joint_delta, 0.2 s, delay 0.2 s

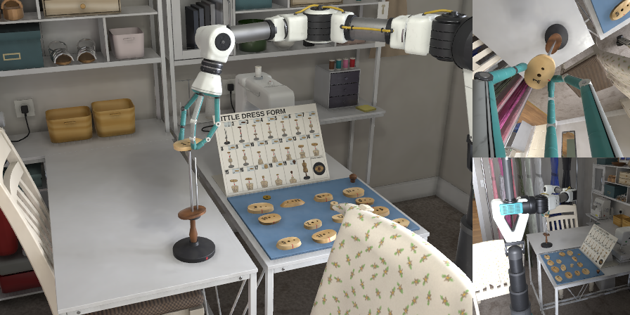R joints 90 59 -91 68 -85 71 75, 678 -403 1118, 29 12 -95, -38 93 0, 36, tips 0 -63 199, 5 2 200, -4 2 200. Torso joints 514. Base. Camera 1037 1018 1698, -29 -87 -39, -95 32 -1

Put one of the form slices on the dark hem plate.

R485500498499499485498501t500509500i487493495m513493494 B500500500
